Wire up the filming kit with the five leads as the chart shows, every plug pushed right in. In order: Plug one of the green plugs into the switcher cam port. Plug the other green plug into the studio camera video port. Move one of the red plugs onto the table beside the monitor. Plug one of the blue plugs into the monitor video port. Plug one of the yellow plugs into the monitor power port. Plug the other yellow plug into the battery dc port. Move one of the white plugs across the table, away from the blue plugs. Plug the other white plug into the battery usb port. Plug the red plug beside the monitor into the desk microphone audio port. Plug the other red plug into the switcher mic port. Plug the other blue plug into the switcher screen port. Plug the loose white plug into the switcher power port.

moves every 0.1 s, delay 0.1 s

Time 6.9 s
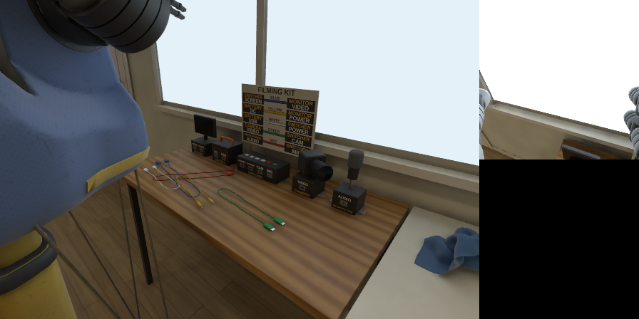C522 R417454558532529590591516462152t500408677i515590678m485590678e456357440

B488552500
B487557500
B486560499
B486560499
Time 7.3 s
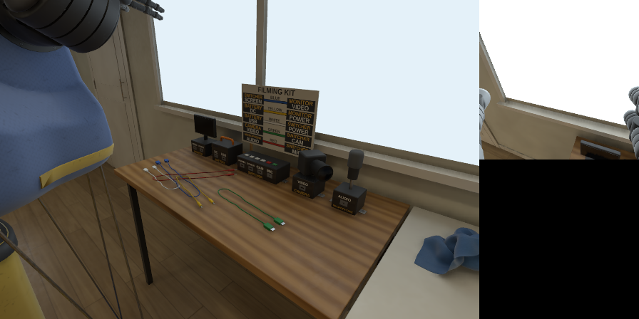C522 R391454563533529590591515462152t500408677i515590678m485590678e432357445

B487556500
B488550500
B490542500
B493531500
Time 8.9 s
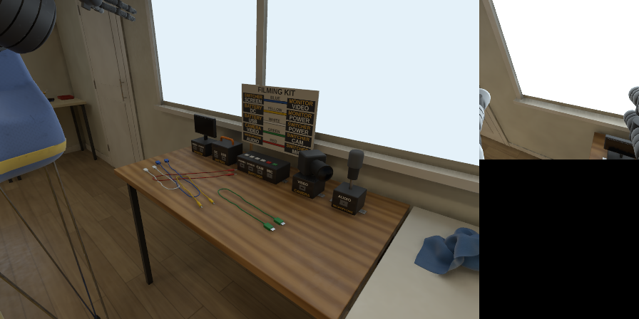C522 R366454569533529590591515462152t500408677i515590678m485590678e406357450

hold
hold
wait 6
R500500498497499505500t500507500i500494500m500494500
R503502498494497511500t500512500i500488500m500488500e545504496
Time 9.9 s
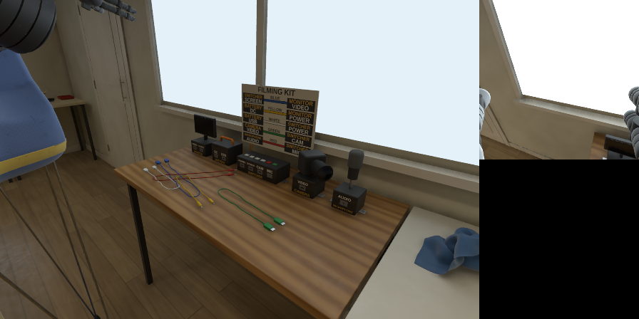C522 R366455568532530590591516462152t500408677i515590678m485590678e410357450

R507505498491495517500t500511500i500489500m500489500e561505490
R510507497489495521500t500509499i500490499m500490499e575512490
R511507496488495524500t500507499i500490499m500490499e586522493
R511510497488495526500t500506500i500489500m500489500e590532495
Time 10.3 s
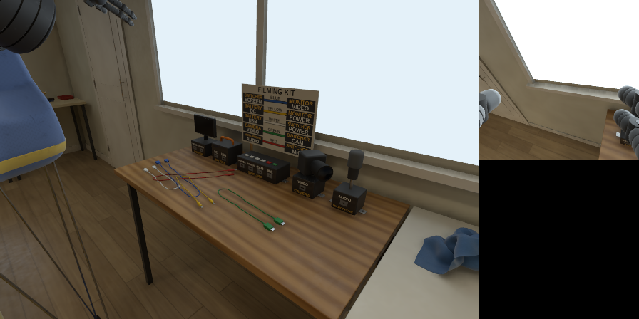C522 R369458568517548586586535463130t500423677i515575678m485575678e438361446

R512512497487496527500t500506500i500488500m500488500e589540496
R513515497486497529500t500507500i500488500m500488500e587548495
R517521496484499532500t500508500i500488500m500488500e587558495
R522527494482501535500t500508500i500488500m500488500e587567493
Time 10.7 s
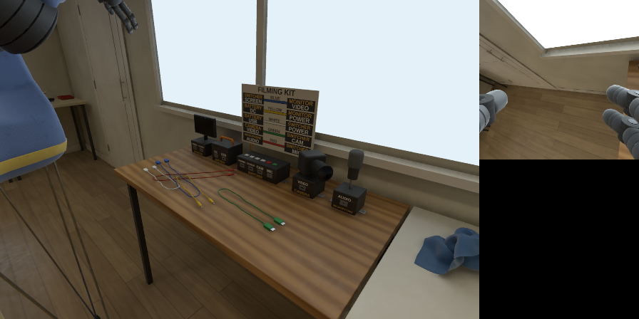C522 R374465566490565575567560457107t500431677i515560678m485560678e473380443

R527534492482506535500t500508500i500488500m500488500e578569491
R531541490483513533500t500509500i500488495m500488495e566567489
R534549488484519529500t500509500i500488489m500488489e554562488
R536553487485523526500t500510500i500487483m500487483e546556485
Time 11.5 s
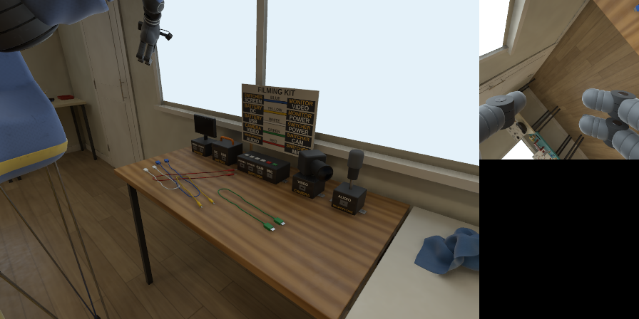C522 R404507556464570561468553421052t500456672i515530660m485530660e516428430

R542559485487531522500t500511489e528549474
R541558484487531522500t500509495i500497500m500497500e525548472
R543555479488532522500t500507499e524544464
R546552474490532521500t500497504i500497499m500497499e521542459
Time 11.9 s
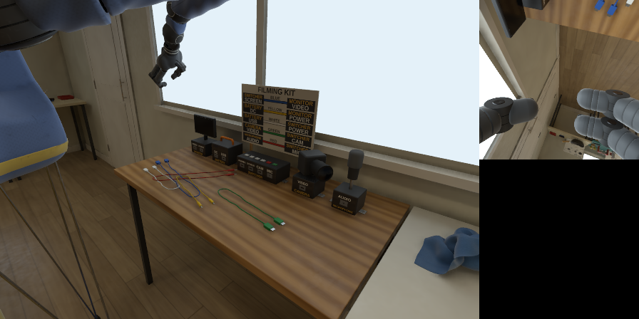C522 R424533549469571563422519441035t500469659i515527660m485527660e527448418

R547546467491533521500t500498502i500499500m500499500e521540449
R548541462491533521500t500502499e518537444
R548538459492533521500i500501500m500501500e515533438
R548537458493533521500e511531435
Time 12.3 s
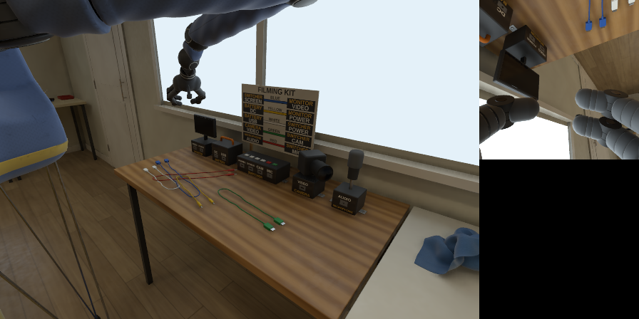C522 R445553534479571567402483486033t500470660i515526660m485526660e534464395

R548537458494533520500e507529436
R548536458495533520500e503526436
R549537458496533521500e499521436
R549537458498534521500
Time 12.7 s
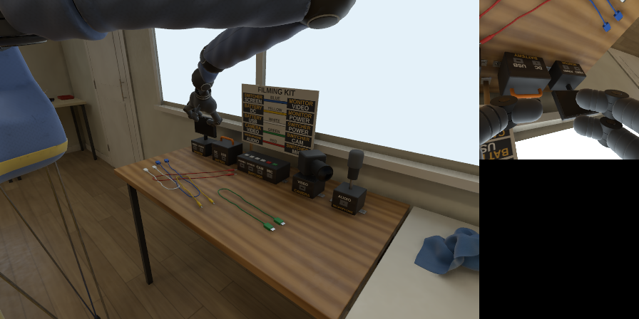C522 R467570516490572569418455536032t500472659i515526660m485526660e536474368

R549535457499534520500
R548534455499534520500
R546530451500534520500
R544525447502533520500
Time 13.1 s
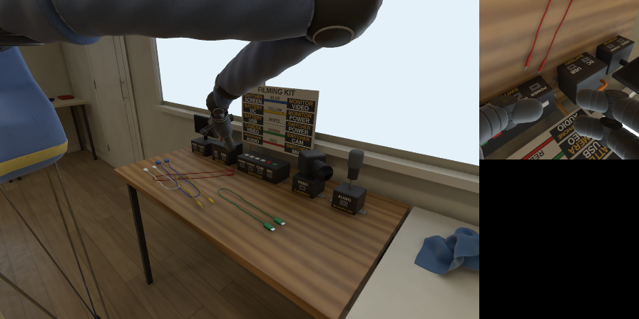C522 R489585496504572569464436568032t500472659i515526660m485526660e531481342

R542519442503532518500
R541515440502532516500
R538513442499530515500e478498448
R536512445495527514500e480499458
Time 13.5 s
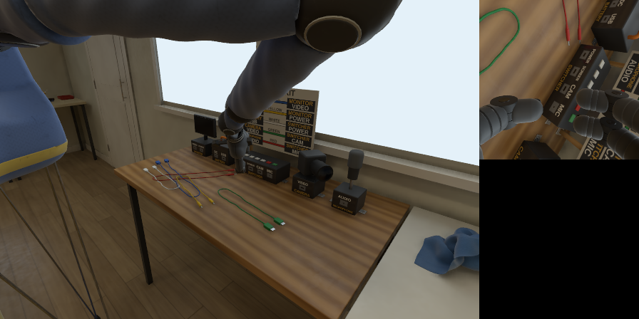C522 R510595467519574565524432570032t500472659i515526660m485526660e522481317

R532510452489524514500e489497477
R529509459483521514500e500497497
R528508463479518514500e507497515
R527507466475517514500e516497531
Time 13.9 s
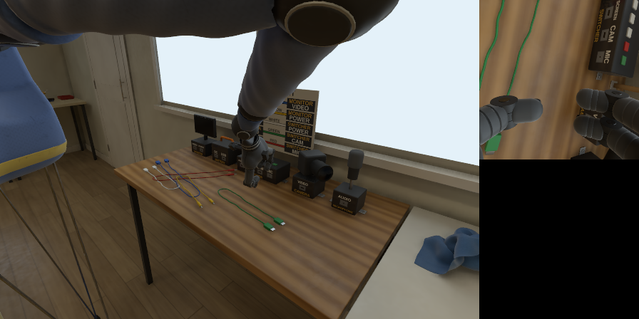C522 R522600450520587546555451568032t500472659i515526660m485526660e520480312

R524511468474515515500
R521513474475512514500
R516516480479509511500
R510518487484505507500
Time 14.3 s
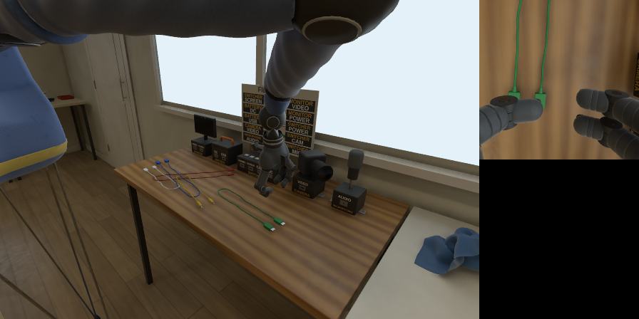C522 R532606435505599512576488564032t500472659i515527660m485527660e527480327

R504518492490502504500
R501516497
R499512499
R498507500
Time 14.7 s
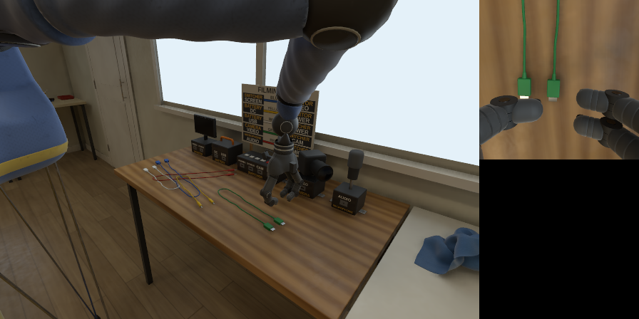C522 R534614432500600500578500562032t500472659i515526660m485526660e529481334

R498503501
hold
hold
hold
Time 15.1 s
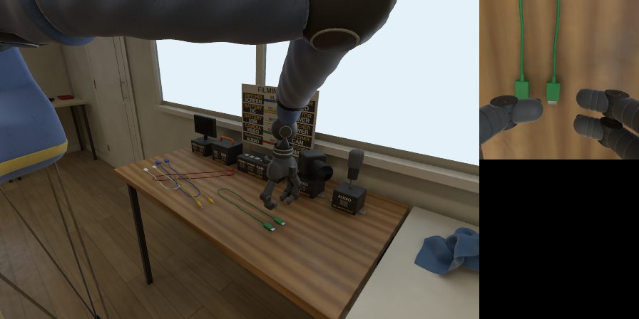C522 R534616432500600500578500562032t500472659i515526660m485526660e530481335

hold
hold
R498496499
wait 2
R498498500
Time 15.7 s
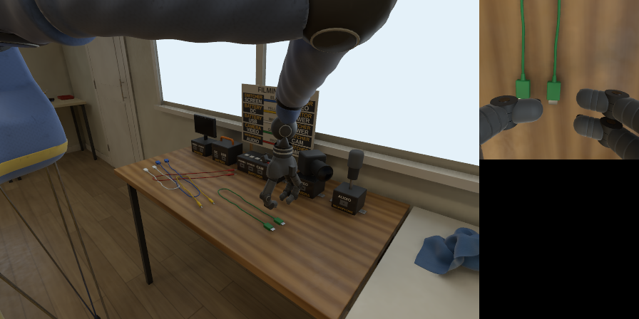C522 R534615432500600500578500562032t500472659i515526660m485526660e529481335

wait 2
R498502500499500501500
R497506500
R494511502498500503500
R491515504495500506500
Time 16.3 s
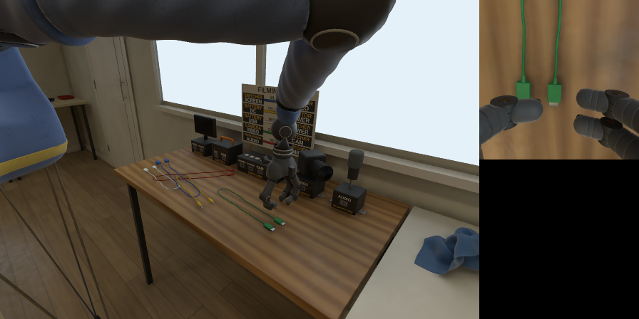C522 R533618432499600499578502562032t500472659i515526660m485526660e530482338

R492517504495500505500
R495517502
R497513499500500501500
R498509498
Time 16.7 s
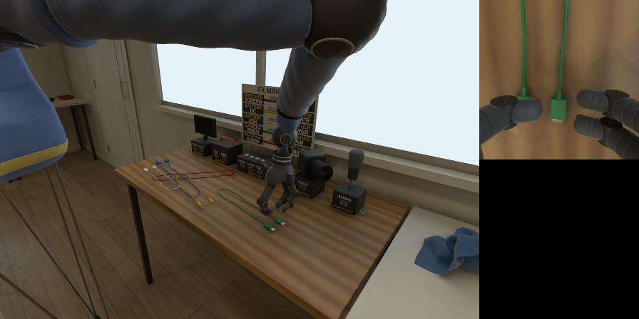C522 R531626433493600494578510562032t500472659i515526660m485526660e532484346

R499506499
R499504500
hold
hold
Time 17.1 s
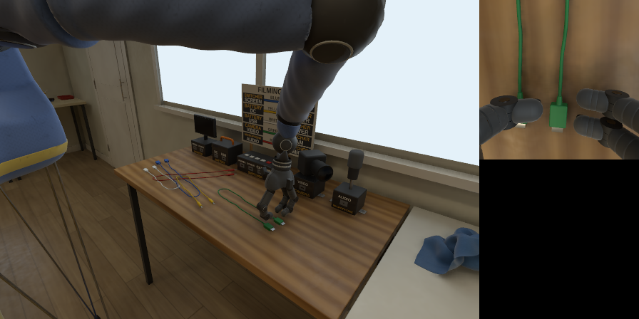C522 R531628433492600494578510562032t500472659i515526660m485526660e532485347

hold
R499499499
R500501499
R500503498
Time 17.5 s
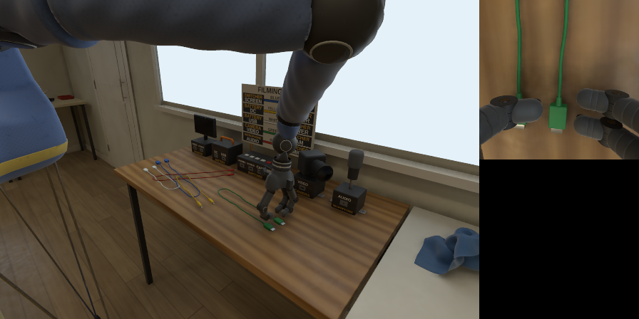C522 R531629433492600494578510562032t500472659i515526660m485526660e532485347

R501503498
R501503497
R501502497
R501502497
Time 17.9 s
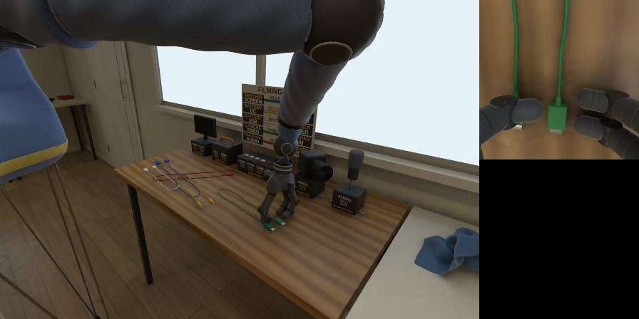C522 R532631432492600494578510562032t500472659i515526660m485526660e532486347

R501503498
R501504497
R498498500
hold
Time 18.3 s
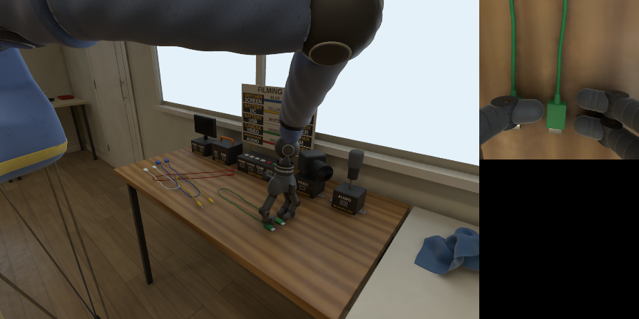C522 R532631432492599494578510562031t500472658i515526660m485526660e532486347

hold
hold
hold
hold
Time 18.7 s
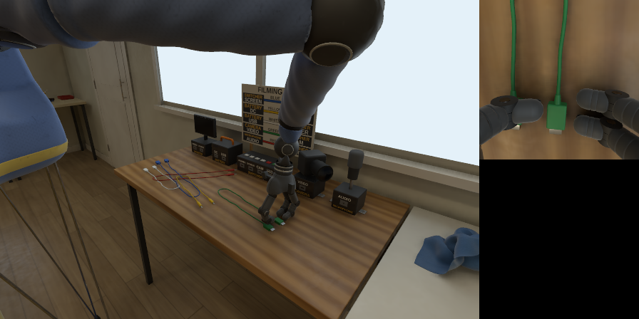C522 R532631432492600494578510562032t500472658i515526660m485526660e532486347

R498500500
R499501500
R499502500
R499503499t500499501
hold
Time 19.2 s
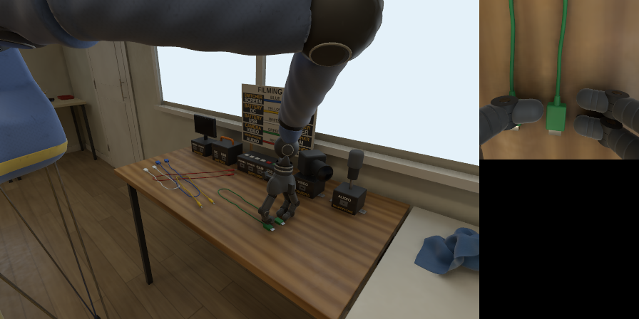C522 R532632432492599494578510562031t500473658i515526660m485526660e532486347

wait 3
Rt500498502m500501501
Ri500501501
hold
R498503499
R498504499
R498505498t500505501i500496501m500496501
R498506498500500499500t500505500
Rt500505500i500496501m500496501
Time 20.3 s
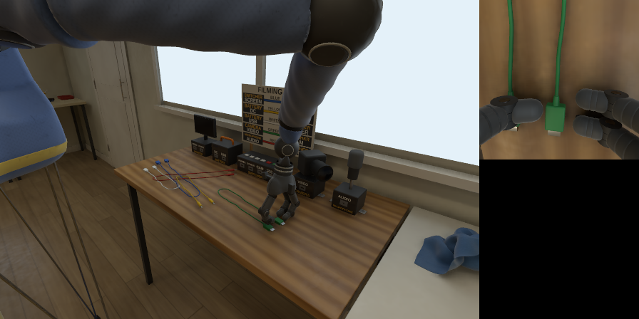C522 R532632432492600494578510562028t500474659i515524660m485524659e533486348

Rt500503500i500496500m500496500
Rt500503501i500496501m500496501
R497505497i500496501m500496501
Rt500503500i500496501m500496501
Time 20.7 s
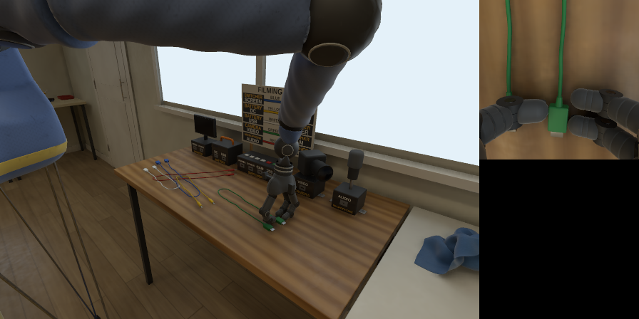C522 R532632432492600494578510562019t500478658i515519659m485519659e533486348

Rt500499500i500496501m500501501
Ri500496501
Ri500496501
Ri500496501
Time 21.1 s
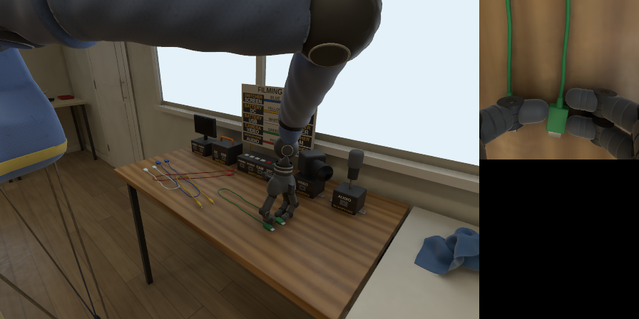C522 R532632432493600494578510562016t500478658i515514659m485518659e533486348

Ri500496501
Ri500496501
Ri500496501
Rt500504500i500499500m500500501
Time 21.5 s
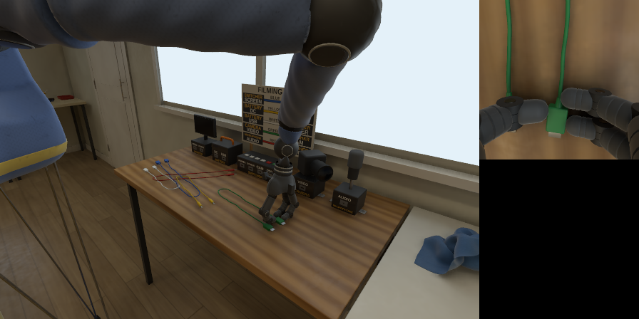C522 R532632432493600494578510562014t500477658i515510659m485518659e533486348

Rt500510497i500495498m500495499
Rt500516493i500491495m500490496
Rt500517491i500488493m500488495
Rt500516492m500488495
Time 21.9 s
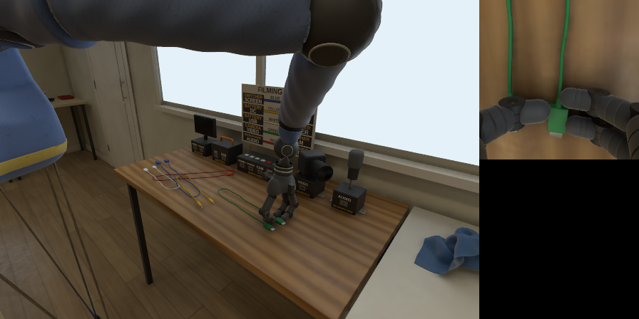C522 R532632432492600494578510562011t500480657i515510659m485518659e533486348

hold
hold
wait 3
R498502498
R498499498
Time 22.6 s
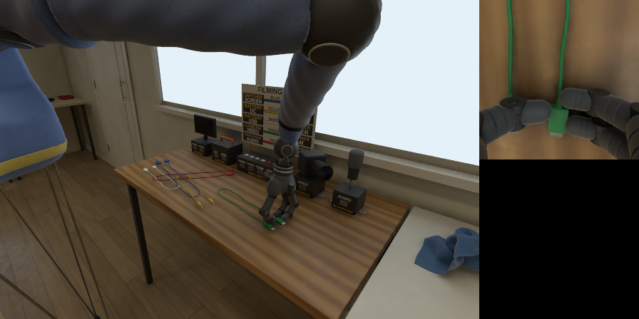C522 R532632432492600494578510562010t500481657i515510659m485518659e533486348

R498493498
R498484498
R498474500503499498500
R497465501507496495500
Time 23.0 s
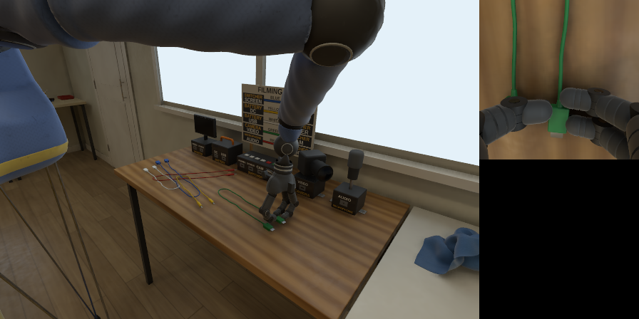C522 R532628432493600494578509562010t500481658i515510659m485518659e532484343

R495460504513491491500
R490459512520486486500
R486467520524482482500
R485480526523479482500
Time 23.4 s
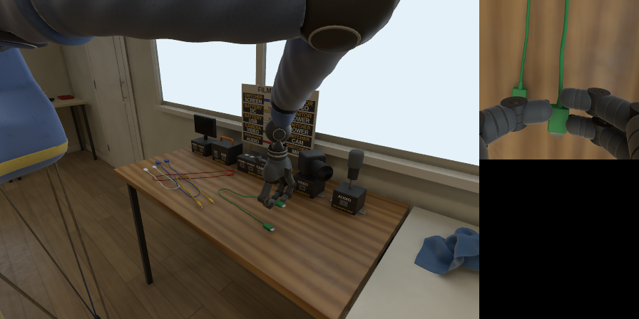C522 R530612436509598517566481573010t500482658i515510659m485518659e525479322

R485490529521478482500
R485496531520478482500
R484499532518478481500
R483501533515477481500e501507503
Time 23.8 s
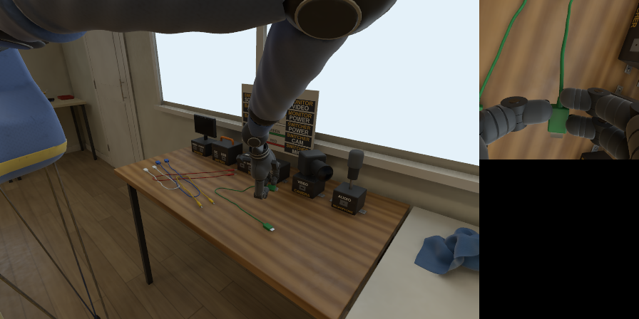C522 R524608450523584549530446579010t500482658i515510659m485518659e522479315

R482502537509475482500e508510518
R481502542502473483500e513510531
R481502545493473487500e518509543
R481502545485474490500e519507554
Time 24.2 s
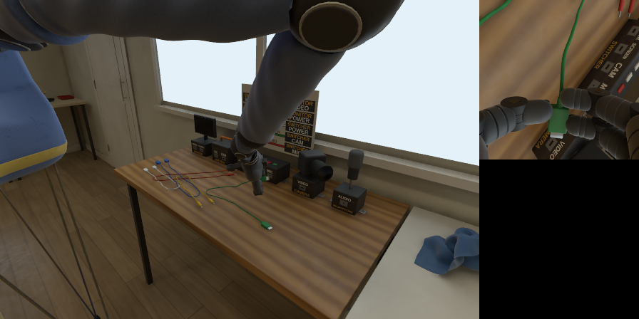C522 R517609467521575563486438577010t500482658i515510659m485518659e527483327

R483501543479474492500e520504567
R485500540476475495500e518503577
R488501535476479497500e514507577
R491504530477482498500e508513578
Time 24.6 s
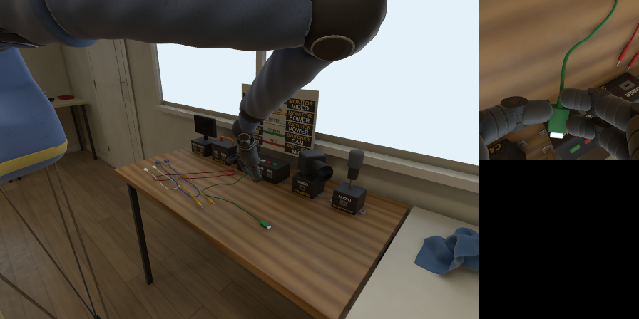C522 R511611485508589545451464580010t500482658i515510659m485518659e534485357

R493508527478485499500e504517576
R494510526478486501500e499516580
R499516523478487501500e495511581
R504521520479488501500
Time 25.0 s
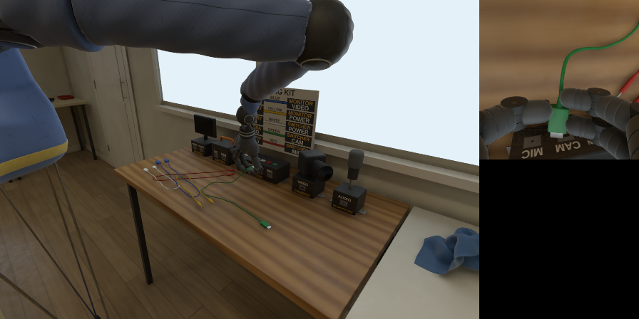C522 R508615496500599517433488573010t500482658i515510659m485518659e535490389

R507521514485492501500
R508515510492497500500
R507509506
R504504505499500500500
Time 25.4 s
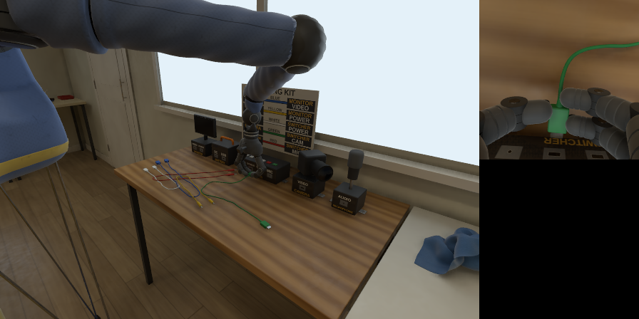C522 R512624502498600499426499567010t500482658i515510660m485518659e532493406

Rt500516492i500487493m500486494
R499499501
R499499500500500499500
hold
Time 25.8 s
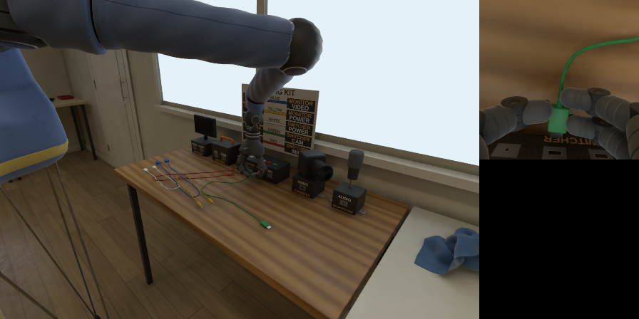C522 R513625503497600498426499567010t500482658i515510660m485518660e531494407

hold
R499498500
R500498502
R502498503499500499500
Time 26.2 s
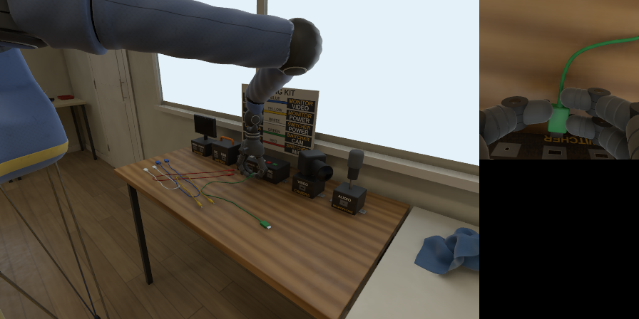C522 R513625503498600498426500567010t500482658i515510660m485518660e531494407

R503498503
R502498504499499499500
R503498503499499499500
R503498503
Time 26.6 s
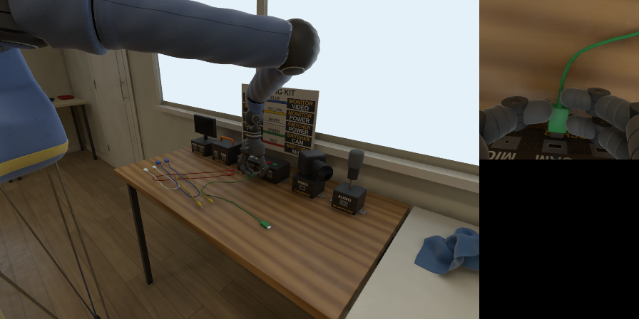C522 R515625505499600496425502566010t500482658i515510660m485518660e531494410

R503498503500500499500
R502498504
R502498504
R502498504
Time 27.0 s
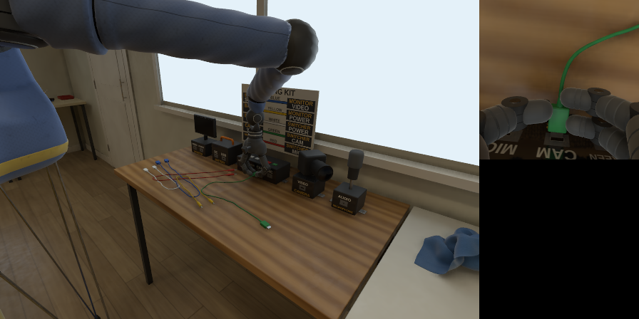C522 R517625506500600496425502566010t500482658i515510660m485518660e530494412

R502498504
R503498504
R504498505
R505498506
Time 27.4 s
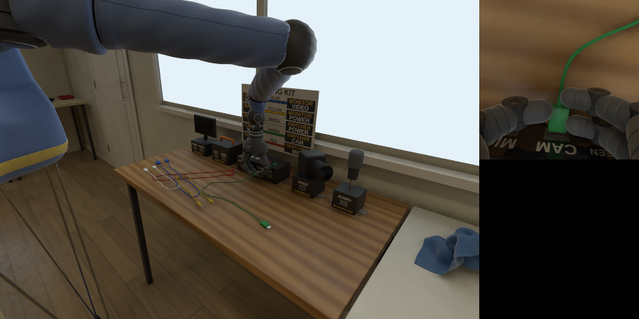C522 R518625507500600496425502566010t500482658i515510660m485518660e530494413

R498498499
hold
hold
Ri500485492
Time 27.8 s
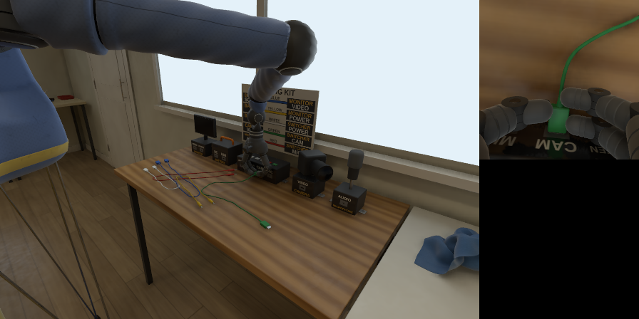C522 R518625508500600496425502566010t500482658i515510660m485518660e530494413

hold
hold
R498499498
R499499500
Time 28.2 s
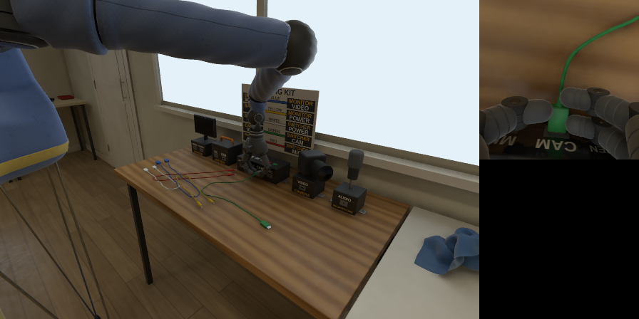C522 R518625508500600496425502566010t500482659i515510661m485518660e530494413

R501498501
R502498503
R503498504
R504498505
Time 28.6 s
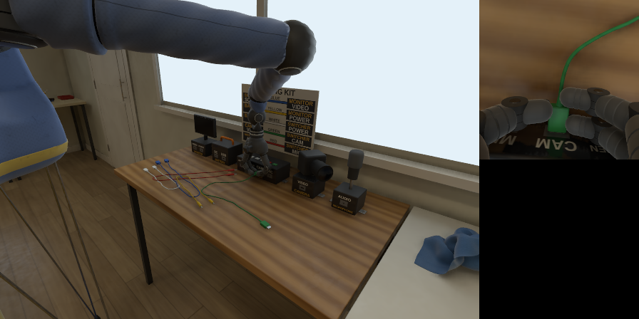C522 R519625508500600496425502566010t500482659i515510661m485518660e530494414

R505498506
R506498507
R507498507
hold
